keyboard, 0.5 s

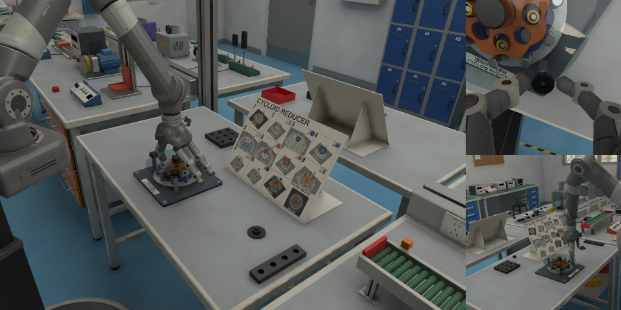R -179 623 1017, 0 100 0, 89 0 -46, 34, tips 0 -30 176, 30 121 161, 0 27 178, -30 120 161. Base. Camera 722, 1 48 87, 100 -2 0

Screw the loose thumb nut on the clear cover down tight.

> w1 q64 x8 thumb 0 4 0 index 0 2 -2 middle 0 -3 0 ring 0 2 -2
